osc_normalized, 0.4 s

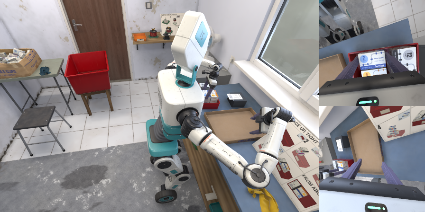R 466 -177 225, 15 48 -86, -34 -80 -50, 78. L 376 303 96, -16 2 -99, 14 99 0, 99. Base. Camera -185 -707 955, 12 72 -68, 99 -15 1

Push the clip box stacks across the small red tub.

[0.000, 0.000, 0.000, 0.000, 0.000, 0.000, -0.22, 0.000, -0.001, 0.060, 0.000, 0.000, 0.000, -0.69, 0.000, 0.000, 0.000]
